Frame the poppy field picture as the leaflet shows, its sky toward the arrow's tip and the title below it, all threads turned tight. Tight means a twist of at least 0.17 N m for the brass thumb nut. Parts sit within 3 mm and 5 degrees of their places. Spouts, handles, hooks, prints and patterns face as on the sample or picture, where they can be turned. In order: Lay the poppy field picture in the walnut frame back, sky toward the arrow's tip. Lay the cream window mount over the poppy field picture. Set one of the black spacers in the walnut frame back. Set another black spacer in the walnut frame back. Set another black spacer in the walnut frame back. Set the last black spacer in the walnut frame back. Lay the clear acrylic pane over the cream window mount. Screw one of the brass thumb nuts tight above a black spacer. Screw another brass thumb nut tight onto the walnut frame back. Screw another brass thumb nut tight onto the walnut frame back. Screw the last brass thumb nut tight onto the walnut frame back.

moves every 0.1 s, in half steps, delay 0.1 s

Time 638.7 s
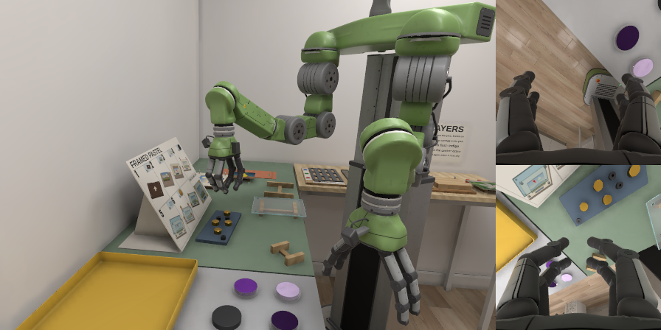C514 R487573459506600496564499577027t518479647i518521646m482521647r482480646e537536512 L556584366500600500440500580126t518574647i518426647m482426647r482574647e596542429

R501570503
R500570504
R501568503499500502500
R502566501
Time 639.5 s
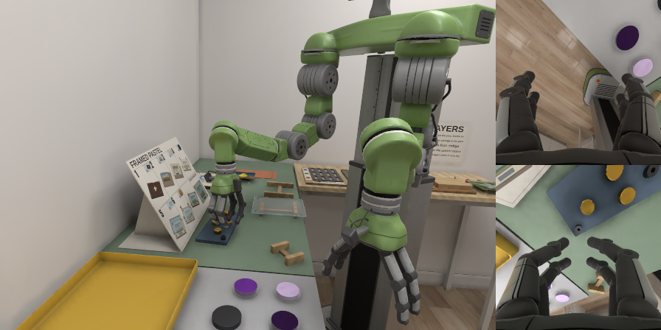C514 R488598459506600496563500577027t518479647i518521646m482521647r482480646e539549514 L556584367500600500440500580126t518574647i518426647m482426647r482574647e596543429

hold
hold
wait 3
R501500506
hold
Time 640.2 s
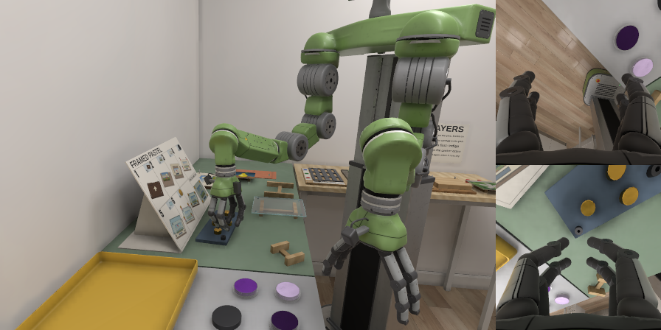C514 R488600459506600495563500577027t518479647i518521646m482521647r482480646e540550514 L556584367500600500440500580126t518574647i518426647m482426647r482574647e596543429

R500500504
hold
hold
hold
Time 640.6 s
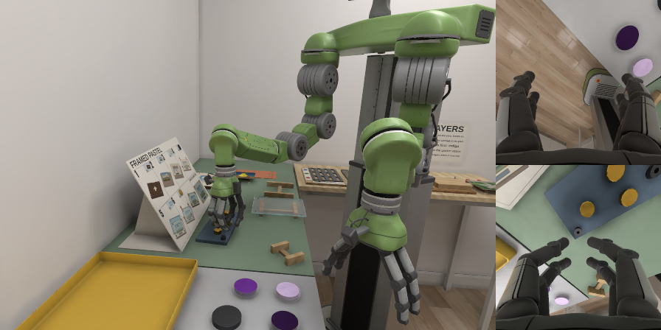C514 R488600459506600495563500577027t518479647i518521646m482521647r482480646e540550514 L556584367500600500440500580126t518574647i518426647m482426647r482574647e596543429

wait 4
R502516501
R502532501
R503540502
R502536501
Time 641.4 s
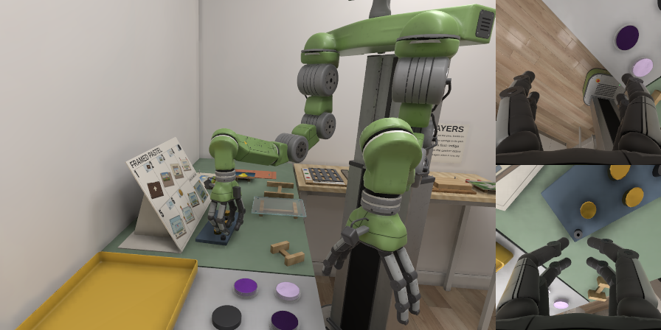C514 R488604459506600496563500577027t518479647i518521646m482521647r482480646e540551514 L556584367500600500440500580126t518574647i518426647m482426647r482574647e596543429

R501530503
R501522503
R501514503
R502508501
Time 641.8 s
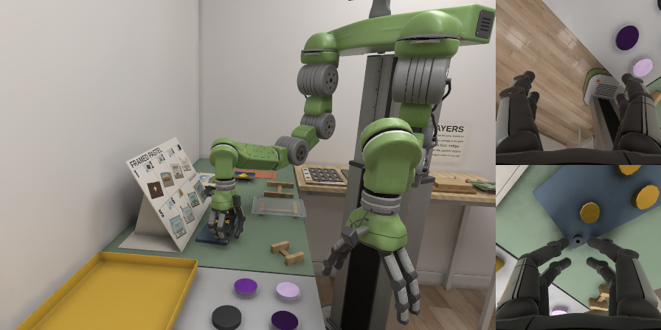C514 R488610459506600496563500577027t518479647i518521646m482521647r482480646e540554515 L556584367500600500440500580126t518574647i518426647m482426647r482574647e596543429

hold
hold
Rt500503500i500498500m500497500r500502500
Rt500509500i500492500m500491500r500507500
Rt500504500i500497500m500497500r500502500
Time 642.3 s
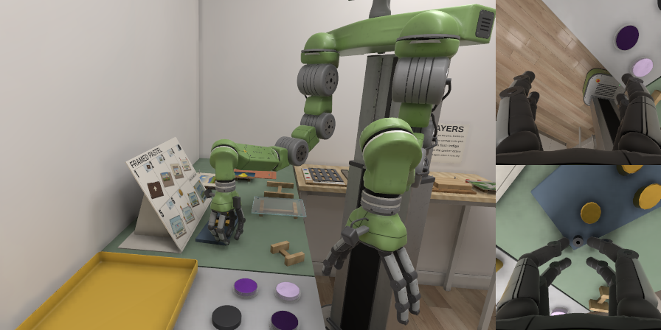C514 R488611459506600495563500577024t518480647i518520646m482520647r482481646e540554515 L556584367500600500440500580126t518574647i518426647m482426647r482574647e596543429

Rt500504498i500495498m500495498r500504498
Rt500502498i500496498m500496497r500505498
Ri500496498
Rt500505499i500494499m500494499r500506499
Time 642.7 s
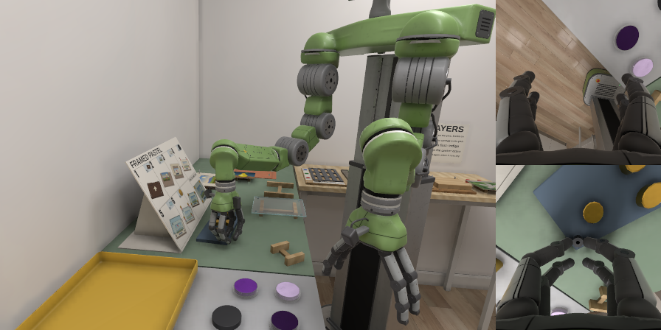C514 R488611459506600495563500577014t518485646i518514645m482513645r482486645e540554515 L556584367500600500440500580126t518574647i518426647m482426647r482574647e596543429

hold
Ri500495499m500496499
Rt500505498i500493498m500497499r500503499
Rm500497499r500503499
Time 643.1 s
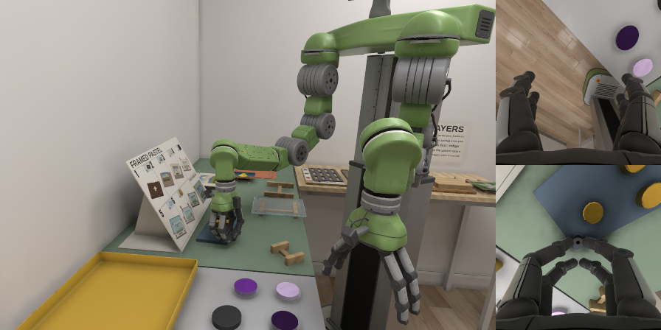C514 R488611459506600495563500577011t518486646i518514645m482508644r482491644e540554515 L556584367500600500440500580126t518574647i518426647m482426647r482574647e596543429

hold
Rt500505499i500492498
R501496503i500492497
R501480503t500506498m500498499r500502499
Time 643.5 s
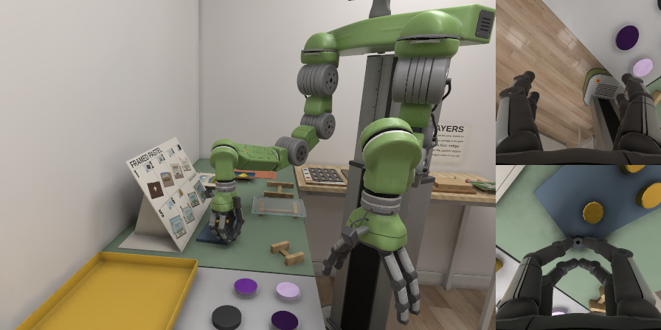C514 R488611459506600495563500577011t518486646i518513646m482507643r482492643e540554515 L556584367500600500440500580126t518574647i518426647m482426647r482574647e596543429

R501462503
R502448501
R502442501
R502440501
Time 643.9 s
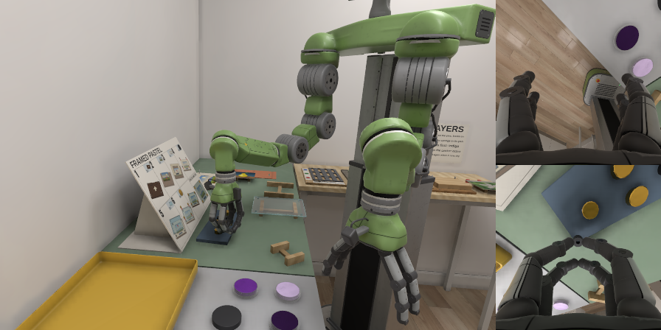C514 R488603459506600495563500577011t518487646i518513646m482506643r482493643e540552515 L556584367500600500440500580126t518574647i518426647m482426647r482574647e596543429

R501440503t500507498i500491497m500497500r500503500
R498440506
R497442512500502500500
R490448530500508500500
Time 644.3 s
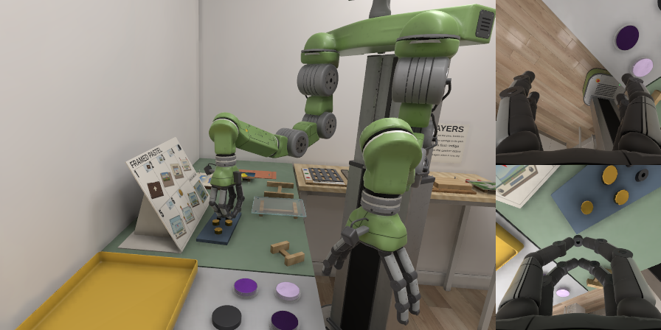C514 R488591460505600495563500577011t518487646i518513646m482506644r482493644e539547514 L556584367500600500440500580126t518574647i518426647m482426647r482574647e596543429

R485458550501514498500
R475474576501520498500
R468490598502524501500
R463498609502528501500
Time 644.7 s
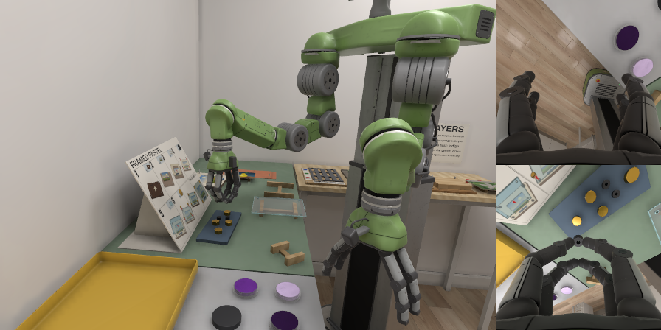C514 R484583471505600495572500570011t518487646i518514646m482506644r482493644e540542518 L556584367500600500440500580126t518574647i518426647m482426647r482574647e596543429

R463498609503530499500
R463500609503528499500
R463500609502528501500
R463500609502528501500
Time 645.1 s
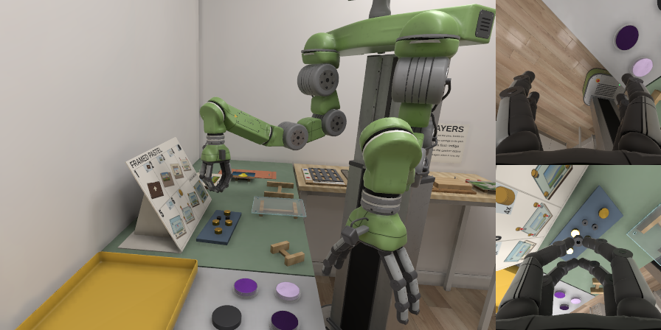C514 R475583494504600494584500554010t518487646i518514646m482506644r482493644e541542526 L556584367500600500440500580126t518574647i518426647m482426647r482574647e596543429

R466500609502530501500
R468500608502530501500
R472500610502530501500
R475498612503528499500
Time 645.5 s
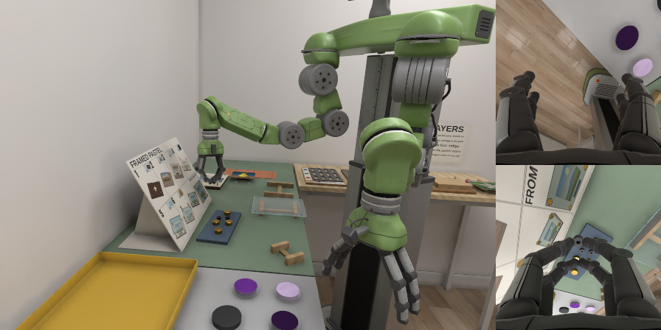C514 R468583516502600493594500535010t518487646i518514646m482506644r482493644e540542531 L556584367500600500440500580126t518574647i518426647m482426647r482574647e596543429

R480500613503528499500
R484498613502530501500
R490500612502530501500
R494498613502528501500
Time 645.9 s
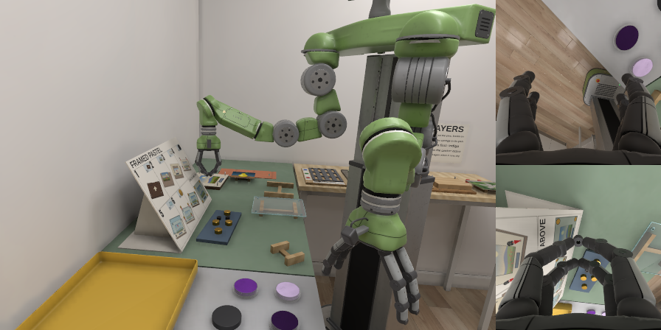C514 R463583539501600493599500514010t518487646i518514646m482506644r482493644e537542537 L556584367500600500440500580126t518574647i518426647m482426647r482574647e596543429

R498498613502528501500
R502498615502530501500
R506500613502530501500
R510500614502528501500
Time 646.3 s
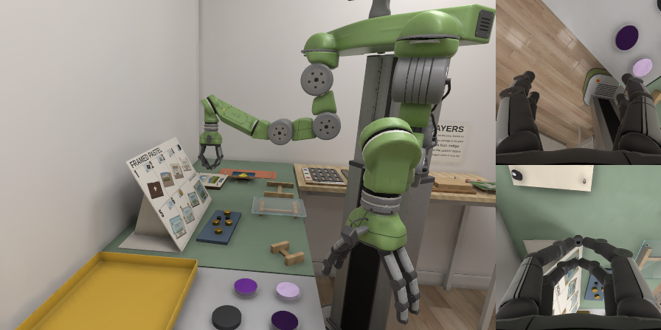C514 R462583563500600493600500493010t518487646i518514646m482506644r482493644e534541544 L556583367500600500440500580126t518574647i518426647m482426647r482574647e596543429

R514500611502528501500
R516498612502528501500
R518498612500528500500
R518498612500528500500
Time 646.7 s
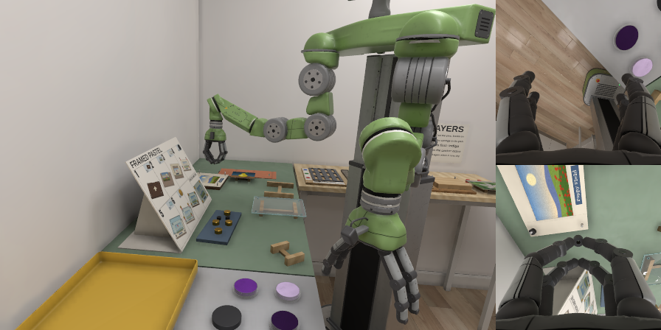C514 R465583586498600493596500473010t518487646i518514646m482506644r482493644e531541553 L556583367500600500440500580126t518574647i518426647m482426647r482574647e596543429

R518498612502530501500e484486554
R517498611502530501500
R516500608500528500500
R514516592500522500500
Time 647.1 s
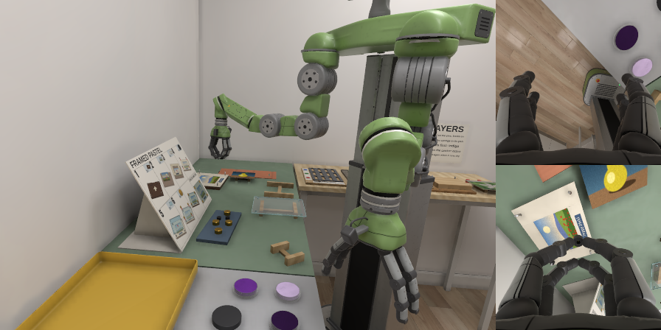C514 R468584610497600493588500453010t518487646i518514646m482506644r482493644e528538564 L556583367500600500440500580126t518574647i518426647m482426647r482574647e596543429

R511534571502518501500
R507552540
R504556517502506501500
R503548499502502501500
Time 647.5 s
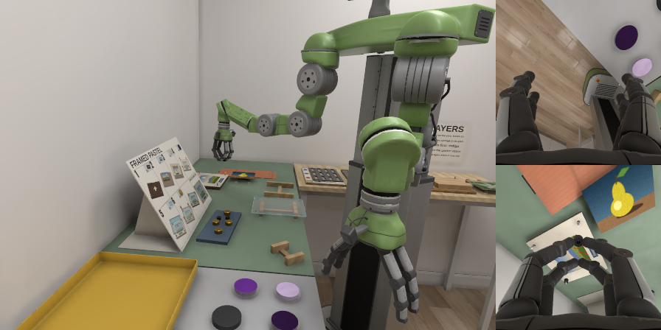C514 R469592623496600493583499444010t518487646i518514646m482506644r482493644e526539573 L556583367500600500440500580126t518574647i518426647m482426647r482574647e596543429

R502532497
R502518497
R501508498
hold
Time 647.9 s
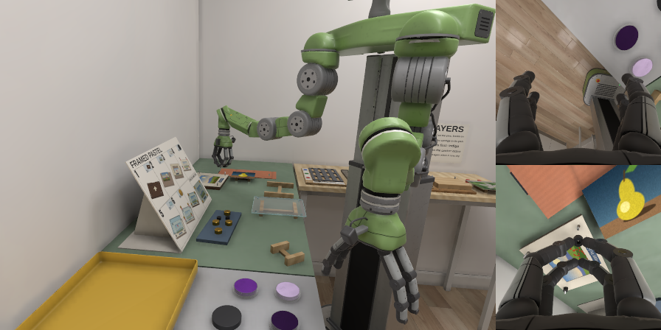C514 R469598623496600493583500444010t518487646i518514646m482506644r482493644e526543573 L556583367500600500440500580126t518574647i518426647m482426647r482574647e596543429

hold
hold
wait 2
R503498495
hold
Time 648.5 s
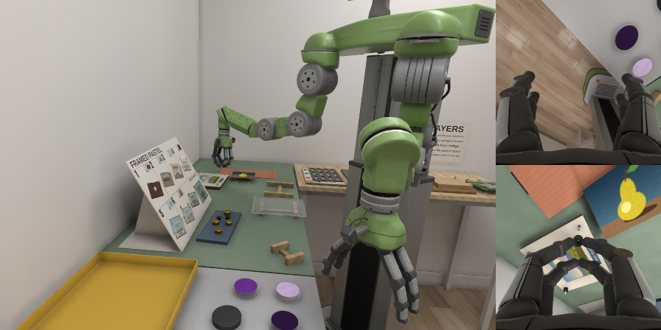C514 R469598623496600494583500444010t518487646i518514646m482506644r482493644e526543572 L556583367500600500440500580126t518574647i518426647m482426647r482574647e596543429

hold
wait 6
R505510503
R507522507
R509528508
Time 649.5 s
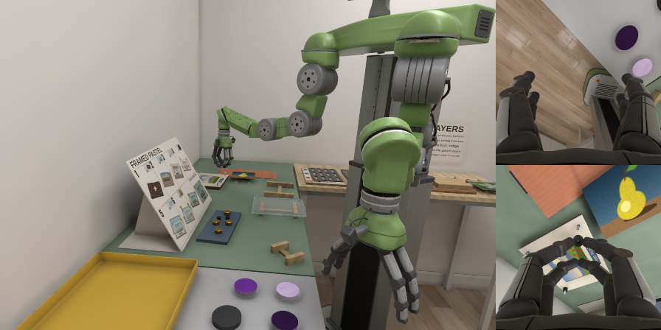C514 R470599622496600494583500444010t518487646i518514646m482506644r482493644e527543572 L556583367500600500440500580126t518574647i518426647m482426647r482574647e596543429

R507526507
R505526503
R503522499
R503520499
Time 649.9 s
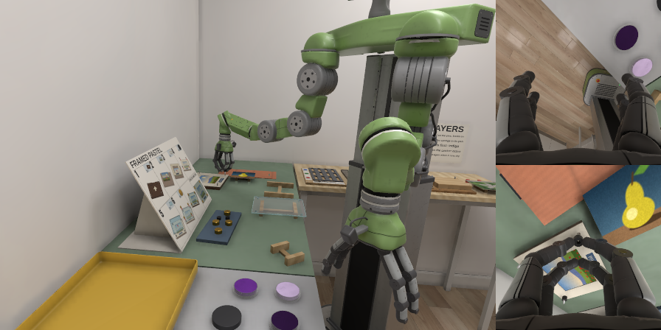C514 R470605624496600494583500444010t518487646i518514646m482506644r482493644e527545573 L556583367500600500440500580126t518574647i518426647m482426647r482574647e596543429

R503516499
R503512499
R503506499
hold
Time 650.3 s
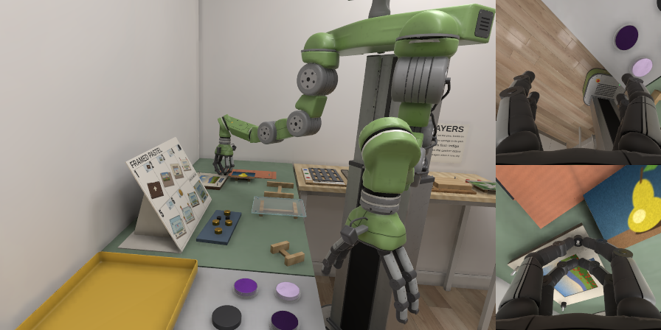C514 R471609624496600494583500444010t518487646i518514646m482506644r482493644e527547573 L556583367500600500440500580126t518574647i518426647m482426647r482574647e596543429

R503500499
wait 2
Rt500504498i500492497m500498499r500502499
Rt500501499i500497499m500499499r500501499
Rt500499500i500501500m500501500r500499500
Rt500499500i500502500
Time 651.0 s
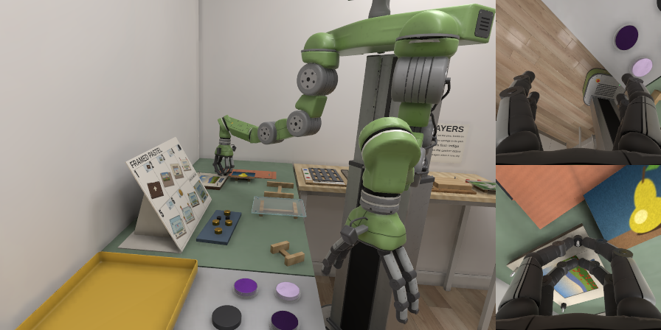C514 R471610624496600494583500444012t518486646i518514646m482506644r482492644e527547573 L556583367500600500440500580126t518574647i518426647m482426647r482574647e596543429

Rt500499500i500502500m500502500r500498500
Rt500498500i500502500m500503500r500497500
Rt500495500i500505500m500508501r500492501
Rt500495500i500505500m500511502r500491502
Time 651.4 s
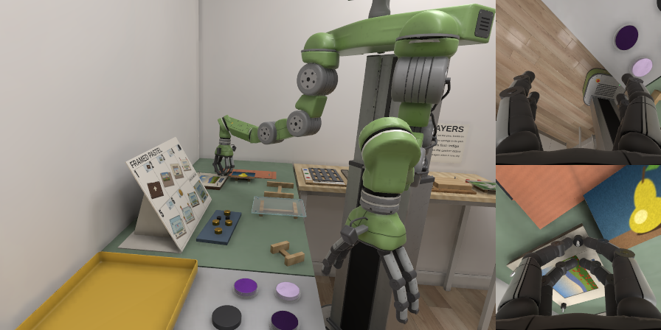C514 R471610624496600494583500444016t518484647i518516646m482509644r482490644e527547573 L556583367500600500440500580126t518574647i518426647m482426647r482574647e596543429

Rt500496500m500510502r500491502
hold
hold
Rm500502500r500498500
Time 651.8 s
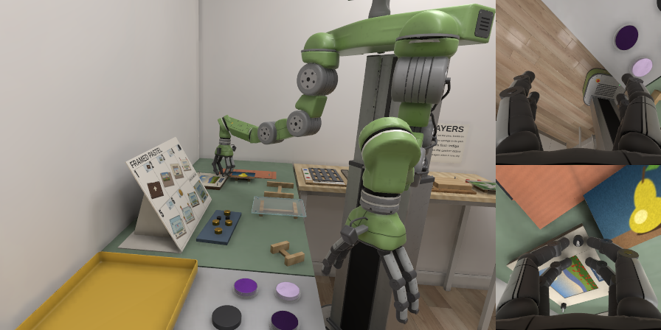C514 R471610624496600494583500444026t518479647i518521646m482520646r482480646e527547573 L556583367500600500440500580126t518574647i518426647m482426647r482574647e596543429

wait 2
R503478499
R503454499
R500428500
R502414497
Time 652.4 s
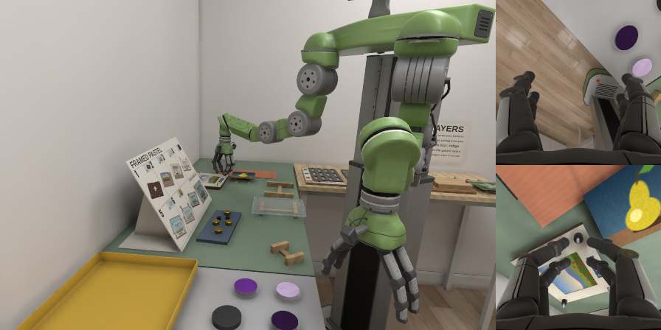C514 R471605624496600494583500444026t518479647i518521646m482521646r482479646e527546573 L556583367500600500440500580126t518574647i518426647m482426647r482574647e596543429

R499408490500496500500
R496414473500492500500
R489438440500486500500
R481464412501478498500
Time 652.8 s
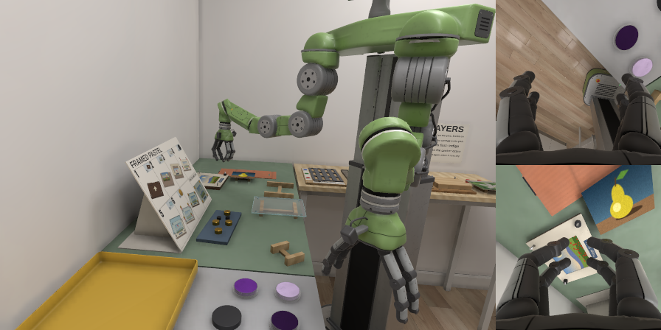C514 R470588622495600494584501446026t518479647i518521646m482521646r482479646e527539572 L556583367500600500440500580126t518574647i518426647m482426647r482574647e596543429

R477486392499472497500
R477494388498470499500
R478498386500470500500
R483498387500472500500
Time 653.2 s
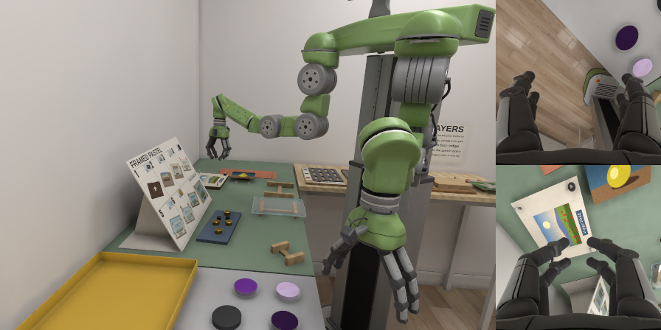C514 R466583604497600494591500459026t518479647i518521646m482521646r482479646e528539561 L556583367500600500440500580126t518574647i518426647m482426647r482574647e596543429

R485500386500472500500
R488500385500470500500
R491500385498470499500
R494500384498472499500
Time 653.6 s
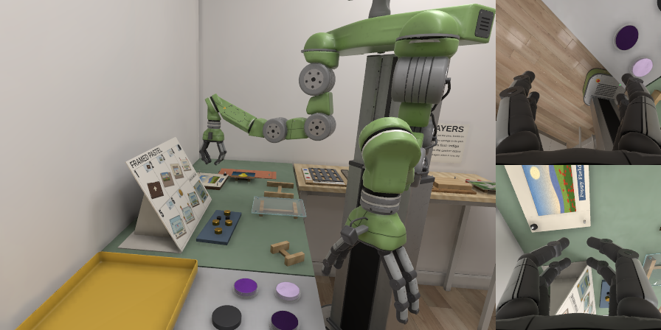C514 R462583578498600495598501481026t518479647i518521646m482521646r482479646e531541550 L556583367500600500440500580126t518574647i518426647m482426647r482574647e596543429

R494498387498472499500
R497498386498470499500
R500498386498470499500
R502500387500472500500
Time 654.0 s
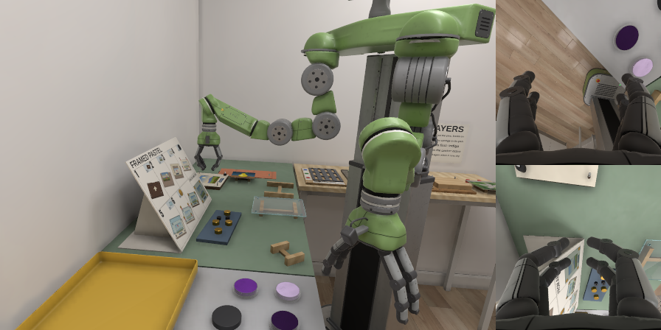C514 R461583554500600495600500502026t518479647i518521646m482521646r482479646e533542542 L556583367500600500440500580126t518574647i518426647m482426647r482574647e596543429

R504500386500472500500
R506500387497472501500
R508498388497472501500e501496469
R510498388498470499500e496494469
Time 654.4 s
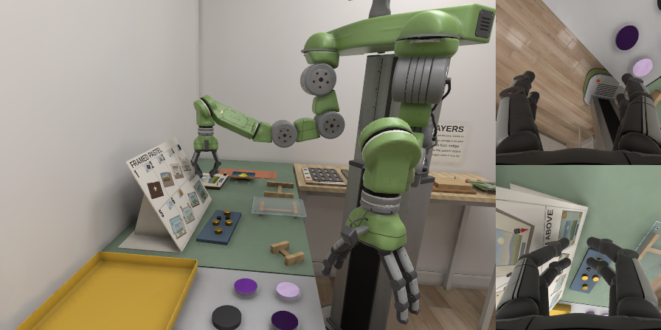C514 R462583530501600496597500523026t518479647i518521646m482521646r482479646e535542535 L556583367500600500440500580126t518574647i518426647m482426647r482574647e596543429

R518498388498468499500e499496468
R525500390497468501500e503500469
R540500397497468501500
R554498402497466498500
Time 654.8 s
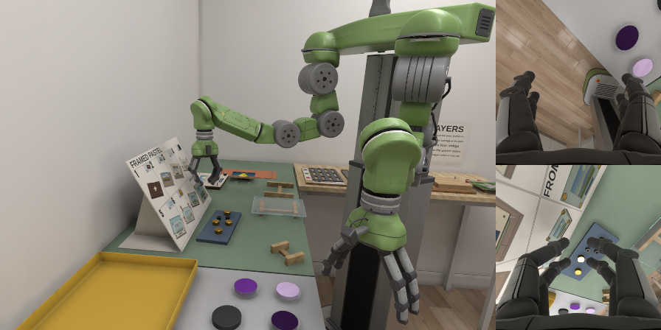C514 R465583507503600496590499544026t518479647i518521646m482521646r482479646e535541529 L556584367500600500440500580126t518574647i518426647m482426647r482574647e596542429

R569498411497466498500
R584498425498466499500
R598498444498468499500
R605498458497470498500e560514515
